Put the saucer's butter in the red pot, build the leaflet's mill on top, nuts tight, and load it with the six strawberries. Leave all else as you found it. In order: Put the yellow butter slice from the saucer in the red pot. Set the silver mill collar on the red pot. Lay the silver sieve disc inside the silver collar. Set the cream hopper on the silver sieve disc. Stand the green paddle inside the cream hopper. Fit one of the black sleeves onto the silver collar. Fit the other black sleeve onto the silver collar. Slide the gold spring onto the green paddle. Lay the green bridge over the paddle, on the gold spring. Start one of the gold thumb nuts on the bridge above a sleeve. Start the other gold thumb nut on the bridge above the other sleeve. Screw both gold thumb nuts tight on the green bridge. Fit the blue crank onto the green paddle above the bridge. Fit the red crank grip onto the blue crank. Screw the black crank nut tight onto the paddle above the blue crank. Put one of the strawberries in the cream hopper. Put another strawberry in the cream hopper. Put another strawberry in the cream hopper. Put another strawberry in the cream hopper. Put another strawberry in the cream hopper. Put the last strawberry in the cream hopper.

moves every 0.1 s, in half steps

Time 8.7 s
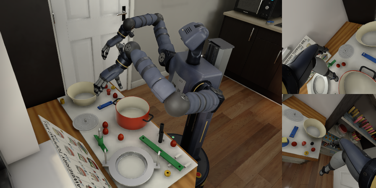C537 R465656556500600500407500463096t515488623i521606624m504606625r487607622l472604602e535616630 L471647455500600501593500537096t515512623i521394624m504394625r487393622l472396602e541624402

hold
R500498500 L500498500
R500490500e500490500 L500490500e500490500
R500480500e500480500 L500480500e500480500
R500472500e500472500 L500472500e500472500
R502464499e500466500 L502464499e500466500
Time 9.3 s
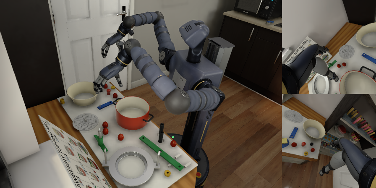C537 R465652556500600500407500463096t515488623i521606624m504606625r487607622l472604602e535613630 L470643454500600501593500537096t515512623i521394624m504394625r487393622l472396602e541620402

R502456499e500460500 L502456499e500458500
R500448500e502454499 L500448500e499454503
R500450500e502454499 L500450500e499454503
R500458500e500458500 L500456500e500458500
R500460500e500460500 L500460500e500460500
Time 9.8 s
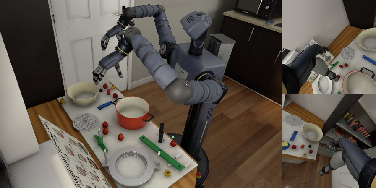C537 R465639556500600500407500463096t515488623i521606624m504606625r487607622l472604602e535601630 L471630454500600501593500537096t515512623i521394624m504394625r487393622l472396602e541608403

R500460500e500460500 L500460500e500460500
R500458500e500458500 L500458500e500458500
R502460499e500458500 L500460500e500458500
R502458499e500458500 L501460502e500458500
R500456500e500458500 L502458499e500458500
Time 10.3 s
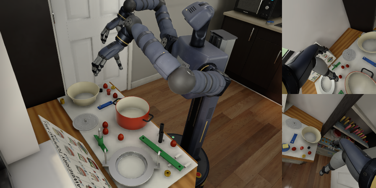C537 R465628556500600500407500463096t515488623i521606624m504606625r487607622l472604602e535590630 L470619455500600501593500537096t515512623i521394624m504394625r487393622l472396602e541597403

R500458500e500458500 L502458499e500458500
R500460500e500458500 L500458500e500458500
R500460500e500460500 L500460500e500460500
R500462500e500462500 L500462500e500462500
R500460500e500462500 L500460500e500462500
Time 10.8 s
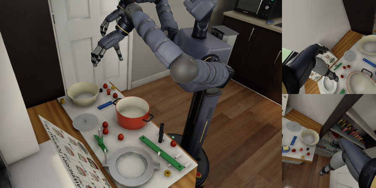C537 R465617556500600500407500463096t515488623i521606624m504606625r487607622l472604602e535578630 L471608455500600501593500537096t515512623i521394624m504394625r487393622l472396602e541586403

R500462500e500462500 L500462500e500462500
R500462500e500462500 L500462500e500462500
R502464499e500462500 L500464500e500462500
R502460499e500460500 L500460500e500460500
R500458500e500460500 L502458499e500460500
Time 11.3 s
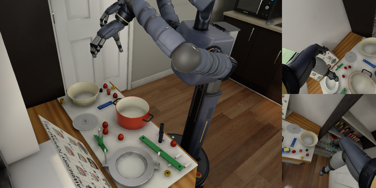C537 R465606556500600500407500463096t515488623i521606624m504606625r487607622l472604602e535568629 L470598455500600501593500537096t515512623i521394624m504394625r487393622l472396602e541575403

R500460500e500460500 L502460499e500460500
R500462500e500460500 L500462500e500460500
R500462500e500460500 L500462500e500460500
R500464500e498462501 L500464500e499462498
R500468500e497464504 L500470500e498464496
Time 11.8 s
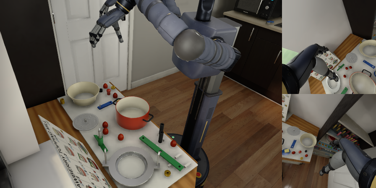C537 R465596556500600500407500463096t515488623i521606624m504606625r487607622l472604602e535557630 L471587455500600501593500537096t515512623i521394624m504394625r487393622l472396602e541565403

R500478500e499472503 L500478500e501472497
R500488500e500486500 L500488500
hold
R500498500
hold
hold
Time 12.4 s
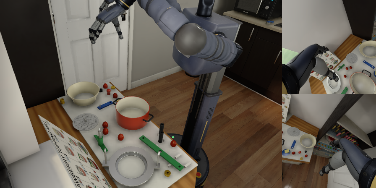C537 R465593556500600500407500463096t515488623i521606624m504606625r487607622l472604602e535553630 L470584455500600501593500537096t515512623i521394624m504394625r487393622l472396602e541561402

B500500504
B500500516
B500500534
R500498496 L502500495 B500500550
R500498491 B500500559
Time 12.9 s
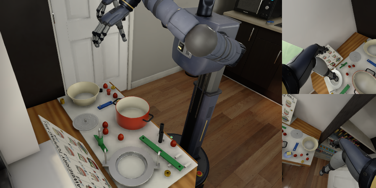C537 R462593545500600500411500455096t515488623i521606624m504606625r487607622l472604602e525553624 L476584445500600500589500545096t515512623i521394624m504394625r487393622l472396602e551561398

L503500492 B500500560
B500500554
B500500541
B500500522
R499500507 L499498507
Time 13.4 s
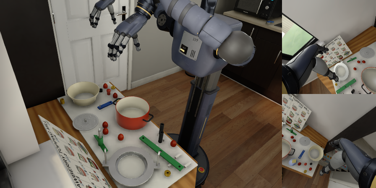C537 R459593521500600500420500440096t515488623i521606624m504606625r487607622l472604602e507553611 L491584424500600501580500560096t515512623i521394624m504394625r487393622l472396602e572561393

R499500507 L496500506
hold
hold
hold
hold
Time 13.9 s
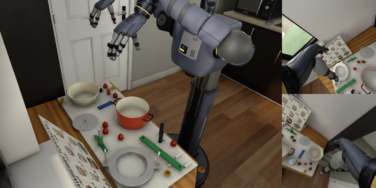C537 R459593522500600500420500440096t515488623i521606624m504606625r487607622l472604602e507553612 L490584425500600501580500560096t515512623i521394624m504394625r487393622l472396602e571561393

hold
hold
hold
Lr500502500
Li501500500m501500500r500520501l501508504
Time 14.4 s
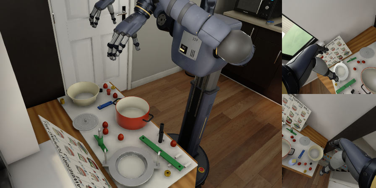C537 R458593522500600500420500440096t515488623i521606624m504606625r487607622l472604602e507553612 L490584426500600501580500560096t515512623i521394624m504394625r487394622l472396602e571561393

Li502500500r501552487l503537506
Li502500500m502500500r502563457l507561486
Lr502543447l506555457
Lr502515460l505527453
Li501500500r501501486
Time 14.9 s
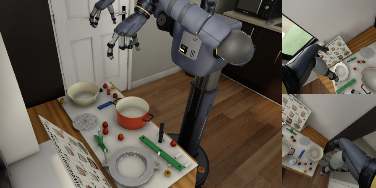C537 R459593522500600500420500440096t515488623i521606624m504606625r487607622l472604602e507553612 L490584426500600501580500560096t515512623i523394624m506394625r490460572l479462570e571561393

Lr500500498l500499493
Lr500500498l500500498
Rr500499500 Ll500500498
Ri501500500m501500500r500480501l501492504 Ll500500498
Ri502500500m502500500r501448487l503463506 Lr500500498
Rr502437457l507439486
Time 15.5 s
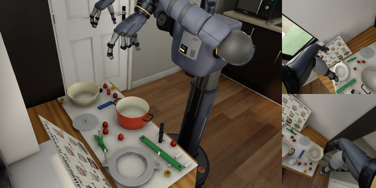C537 R459593522500600500420500440096t515488623i522605624m505606625r488583622l473592608e507553612 L490584425500600501580500560096t515512623i524395624m506394625r490460567l479461560e571561393

Ri502500500r502457447l506445457
Rr502485460l504473453
Rr501498486l501496471
Rr500500498l500501493
Rr500500497l501500497
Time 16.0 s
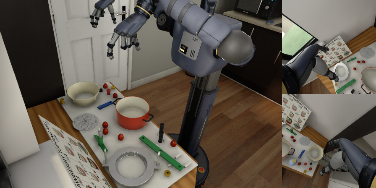C537 R459593522500600500420500440096t515488623i524605624m506606625r490539570l479539562e507553612 L490584425500600501580500560096t515512623i524395624m506394625r490460566l479461560e571561393

R496510500500498500500l500500498
R483534501500494500500r500500498
R469568504500490500500r500500499e477536509
R462600505500484500500e469552508
R465626501500478500500e462568509
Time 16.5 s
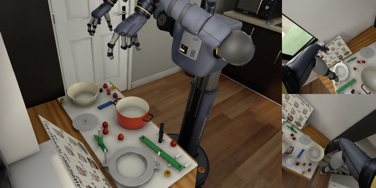C537 R453606523501600500424500434096t515488623i524605624m506606625r490540567l479539560e502561613 L490584425500600501580500560096t515512623i524395624m506394625r490460566l479461560e571561393

R480640494501474502500e461578507
R497638488501472502500e466576503
R512622483500472500500e474566501
R519594484498478501500e482554500
R516558488498486501500e488536499
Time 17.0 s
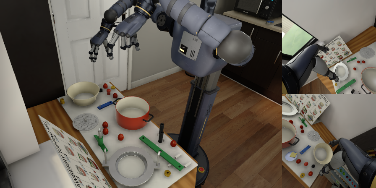C537 R452640520501600500442500418096t515488623i524605624m506606625r490540566l479539560e494580614 L490584425500600501580500560096t515512623i524395624m506394625r490460566l479461560e571561393

R508524494
R502506499500498500500
hold
hold
R500506491500506500500t500502501i500496501m500498500 L506508495503500501500t500498501i500504501m500502500
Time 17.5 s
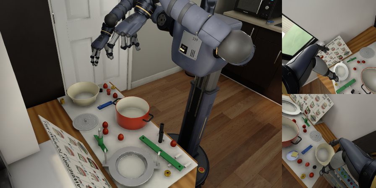C537 R453643519500600500445500416096t515488623i524605624m506606625r490540566l479539560e493582614 L490584425500600501580500560096t515512623i524395624m506394625r490460566l479461560e571561393

R499516480500514500500t500510501i500486501m500489500 L514520487504502503500t500490501i500514501m500511500
R502528468500524500500t500511501i500486501m500488500 L526536472507502506500t500489501i500515501m500512500
R506534462501532502500t500513501i500489500m500488500 L537552460512502507500t500487501i500511500m500512500
R517538461501536502500t500512500i500490500m500488500 L547566451515504508500t500488500i500511500m500512500
R528538465501538502500t500511500i500496500m500489500 L553572448516506510500t500488500i500511500m500512500
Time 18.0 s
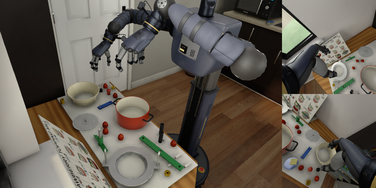C537 R455651511500600500427500431072t515503625i524588626m506591625r490540566l479539560e487609607 L497595418495599509582499558072t515497625i524412626m506409625r490460566l479461560e584572383

R538540473500538500500t500505500i500496500m500495500 L555576447519504511500t500488500i500511500m500512500
R546540480502538499500i500500499 L554576450519504511500t500488500i500512500m500512500
R549540488503538501500t500509500i500494500m500496500r500501498l500500499 L550576452518504509500t500489500i500511500m500512500e606560481
R548542490501536502500t500502500i500498500m501498500r500501500l501500500 L548578453516504510500t500491500i500506500m500507500e607552491
R547544491500536500500t500509499i500494500m500494499r500500499l500500499 L548580453516504510500t500498500i500503500m500505500e608546499
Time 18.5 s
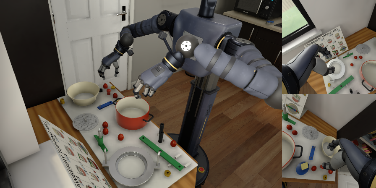C537 R466662506500600500408500461054t515513625i524582625m506583625r490540565l479539559e486632595 L511616405485596525584499555037t515480625i524430626m506427625r490460566l479461560e612589376

R544544490500538500500t500497500i500502500m500501500r500500501l500500501 L548582453518506509500t500497500m500503500
R538546491500538500500i500502500m500501500 L548584453519506511500t500498499i500503499m500502499
R534548493502536499500 L545584454519504511500t501487497i499507498m500506498r500499498l500499498
R528550493502536499500 L544584457519504511500t500497500i500502500m500502500r500499500l501500500
R522552496500536500500 L540584459516504510500t500490498i499504499m500505499r500500498l500500498
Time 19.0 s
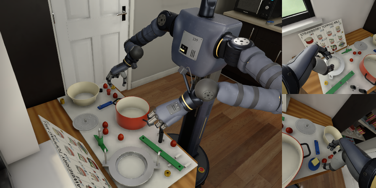C537 R477675504500600500400500496057t515511625i524583625m506583625r490540566l478539560e492649582 L524639393477588542587499550022t516471623i523435624m506433624r490459565l479461559e636598380

R518546496500532500500e516532468 L534578464515502508500t499505501i500496501m500498501r500500501l500500501
R514540493500526500500e460478472 L527568474515504508500
R511540495500526500500e415430470 L524566475513504509500
R505548502502532499500e415426461 L525580473515504508500
R502552504502534499500e444452456 L525592473516504510500
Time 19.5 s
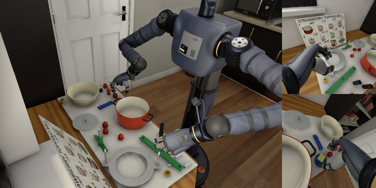C537 R480687503499600500403499524058t515510625i524583625m506583625r490540566l478539560e482643573 L532659385472579554588499547030t515476624i523431625m506431625r490459566l478461560e643602383

R501542502502528499500e471478467 L521590479516504510500
R502526499499518498500e490494478 L515576486512504507500
R503512501499510498500e498500490 L506554495510502506500
R501504502 L502532499
L501514502501502502500
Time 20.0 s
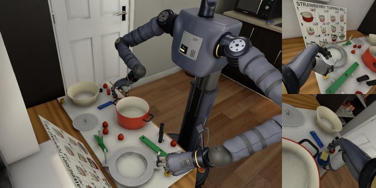C537 R481694503500600500408500539058t515510625i524583625m506583625r490540566l478539560e478640568 L535677382468571563589500545030t515476624i523431625m506431625r490459566l478461560e640610383

hold
L500498500500500500500
hold
hold
Rt500501500i500499500m500499500
R498506501500498500500t500505500i500495500m500495500
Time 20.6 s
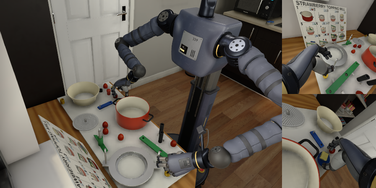C537 R481694503500600500408500539058t515510625i524583625m506583625r490540566l478539560e478640568 L535677382468571563589500545030t515476624i523431625m506431625r490459566l478461560e640610383

R496514502500496500500
R496524502500496500500i500495500m500495500
R496530502t500504500i500495500m500495500
R496526502500498500500t500504500i500495500m500495500
R498516501t500504500i500495500m500495500
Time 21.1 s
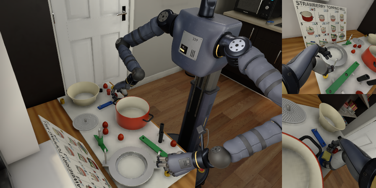C537 R480700503500600500407500536043t515517625i524575625m506575625r490540566l478539560e479641569 L535677382468571563589500545030t515476624i523431625m506431625r490459566l478461560e640610383

R500508500t500504500i500495500m500495500
Rt500505500i500495500m500495500
Rt500505500i500495500m500495500
Rt500505500i500495500m500495500
Rt500505500i500495500m500495500
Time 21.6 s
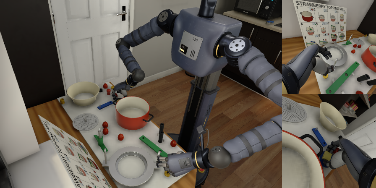C537 R480701503500600500407500536030t515523625i524568626m506568625r490540566l478539560e479641569 L535677382468571563589500545030t515476624i523431625m506431625r490459566l478461560e640610383

Rt500502500i500499500m500499500
Rt500507498i499498499m500498499r500500498l501500498
R500498500r500500497l501500497
R500490500t500508498i500495499m500496499
R500476500500498500500i500495499r500500497l500500497
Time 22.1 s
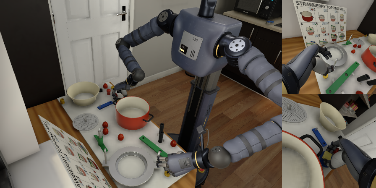C537 R480700503500600500407500536027t515525624i524567625m506567625r490540564l479539557e479641569 L535677382468571563589500545030t515476624i523431625m506431625r490459566l478461560e640610383

R502454499500494500500m500495499r500500497
R502434495500490500500l500501498e482474500
R507424486500486500500e465454481
R511420477500484500500m500497499r500501498l500501498e446426461
R518428463500482500500e444416438
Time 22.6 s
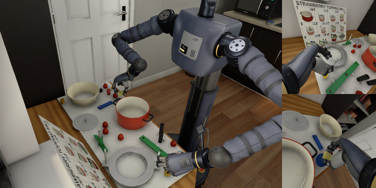C537 R481683500500600500403500526026t515525624i524566625m506566625r490540561l479540555e471631566 L535677382468571563589500545030t515476624i523431625m506431625r490459566l478461560e640610383

R524440449500482500500e454426422
R533460434502482499500e471452407 L500502500
R537480420502482499500e488476400
R541502414500482500500e498478393
R543520413499482498500e503468390
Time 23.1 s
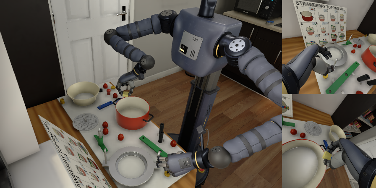C537 R490674482500600500400499509025t515525624i524566625m507566625r490541559l478540554e465618540 L535677382468571563589500545030t515476624i523431625m506431625r490459566l478461560e640610383

R538540422499482498500e509466398
R531558434500482500500e517488419
R522574454500482500500e522518448
R515584471499484498500e520534473
R508574485497488499500
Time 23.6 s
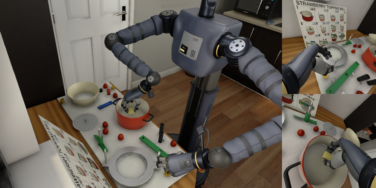C537 R498691466500600501400500493025t515525624i524566625m507566625r490541559l478540554e469618521 L535678382468571563589500545030t515476624i523431625m506431625r490459566l478461560e640610383

R504556494498490501500
R502538499
R500526500
R501514502
Rt501506499r500501499
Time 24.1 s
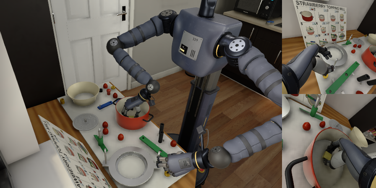C537 R498701465500600500401500489025t515525624i524566625m507566625r490541559l478540554e472623521 L535677382468571563589500545030t515476624i523431625m506431625r490459566l478461560e640610383

R498500501
hold
hold
Rt500503500i500499500m500499500
R500502500t500499500i500501500m500501500
Rt500498500i500502500m500502500
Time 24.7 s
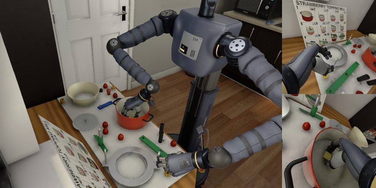C537 R498701465500600500401500489027t515524624i524566625m507566626r490542559l478540553e472623521 L535677382468571563589500545030t515476624i523431625m506431625r490459566l478461560e640610383

R501500502t500497500i500503500m500503500
R501496502t500496500i500504500m500504500
R500494500t500493500i500508500m500509500r500500502l500500502
R500486500t500496500r500499505l500499504
R500476500i500505500e493482499
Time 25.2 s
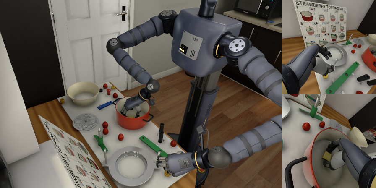C537 R498700465500600500401500489042t515518624i524574625m507575626r490542561l478540555e471623521 L535677382468571563589500545030t515476624i523431625m506431625r490459566l478461560e640610383

R499454498495496498500r500499504l501499504e484466508
R498430496488490497500r500499503l500500502
R492416488480486496500l500500502
R485418474475484494500l500500501
R476434454474484492500e481454534
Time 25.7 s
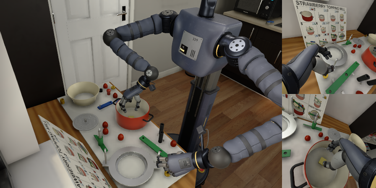C537 R497682461503599487402501479043t515518624i524576625m507577626r491540566l478539559e466612528 L535677382468571563589500545030t515476624i523431625m506431625r490459566l478461560e640610383

R470456437476484491500
R465474422479484492500
R460486411478484491500e498496505
R454490404478484491500e500496496
R454490404476486491500e502500490
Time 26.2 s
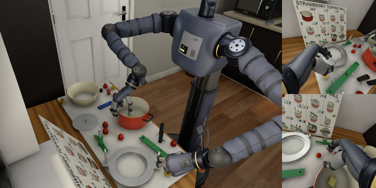C537 R487675439515594468407503464043t515518624i524576625m507577626r491540566l479539559e464607530 L535677382468571563589500545030t515476624i523431625m506431625r490459566l478461560e640610383

R456490403475486490500e506508484
R456492403475484490500e508512479
R456492403476484491500e510512471
R454494404478484491500e514512460
R460494411478486491500e517512456 L500498500
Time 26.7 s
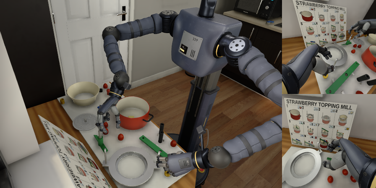C537 R476671412529583453413502450043t515518624i524576625m507577626r491540566l479539559e466609523 L535677382468571563589500545030t515476624i523431625m506431625r490459566l478461560e640610383

R465498422480488492500
R473510440483490493500
R481526460485490492500
R488536479488492493500
R494534492491496495500
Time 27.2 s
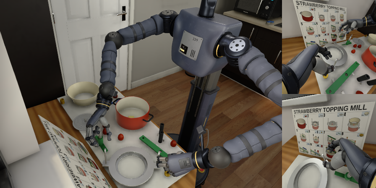C537 R470675397541573444419500441043t515518624i524576625m507577626r491540566l479539559e471613514 L535677382468571563589500545030t515476624i523431625m506431625r490459566l478461560e640610383

R499524498495498498500
hold
hold
hold
hold
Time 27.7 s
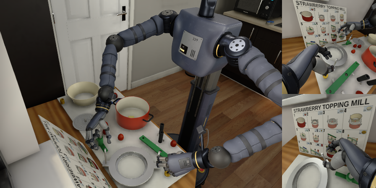C537 R470678397542571443420500441043t515518624i524576625m507577626r491540566l479539559e472616514 L535677382468571563589500545030t515476624i523431625m506431625r490459566l478461560e640610383

R503506496t500505500i500495500m500494500 L494506507t500496500i500505500m500504500
R506514490 L492514515
R511526481t500505500i500495500 L485524525t500496500i500505500m500505500
R516532477t500504500i500495500m500494500 L482532531t500496500i500505500m500505500
R515528480t500504500i500495500m500494500 L486530527i500505500m500504500
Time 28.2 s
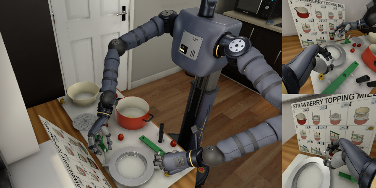C537 R473683393542571443420500440030t515524624i524569625m507569626r491540566l479539559e475620510 L531683387468571563589500545018t515471624i523438626m506438625r490459566l478461560e638613383

R509516487t500504500i500495500m500494500 L491520518t500497500i500505500m500505500
R504506494t500504500i500495500m500494500 L495508509500500500500t500497500i500505500m500505500
Rt500504500i500495500m500494500 L500502504t500497500i500505500m500505500
Rt500505500i500495500m500494500 Lt500497500i500506500m500505500
Rt499505500i500495500m500494500 Lt500496501i500506500m501500500
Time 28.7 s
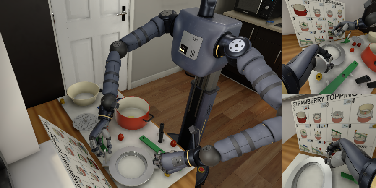C537 R473685392542571443420500441015t516530625i524561625m507559626r491540566l479539559e477621508 L530685389468571563589500545008t515467624i524445626m506443626r490459566l478461560e636615383

Rt499505500i500495500m500494500 Lt500496500i500501499
Rt500505500i500495500m500494500 L501500502t500495500
Rt500505500i500495500m500494500 Lt500494500m500499500
Rt500505500i500495500m500499499 Lt500497500
Rt500505500i500494500 Lt500495498i499503499m499503499
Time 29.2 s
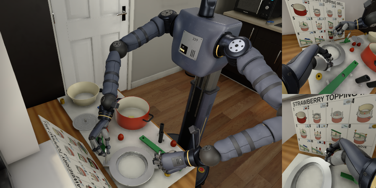C537 R473685392542571443420500441003t515536625i524555626m507554626r491540566l479539559e477621508 L531685389468571563589500545004t515462625i524445625m507442625r490459566l478461560e636615383

Rt500504499i499498499m499496498 Lt501491496i499506499m499506498r500500497l501500498
Rt501508497i498497498m499492498r500500498l500500498 Lt502487495i498508498m499508497
Rt501510496i498496497m499492497r500500497l501500497 Lt502487495i499506498m500506497r500500497l501500497
Lt502486495i499506498m500506497r500500497
Rm500494497r500500497l501501497 Lr500500497l501500498
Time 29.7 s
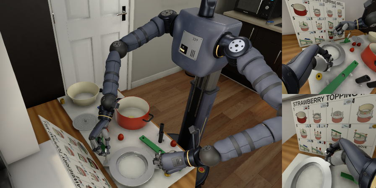C537 R473685392542571443420500441001t515537624i524554625m506552626r491540563l479539557e477621508 L531685389468571563589500545001t515461624i524447625m506444625r490460562l479461556e636615383

Rr500500497 Lr500500497l500500498
Rl500500498 L500498500r500500497l500500498
R500490500r499500497l500500498 L500490500
R501478502 L500478500r500499497l500499498
R500456504r500501497l500501498e482468509 L499458503500502500500
R501438511r500501498l500501498 L499438507
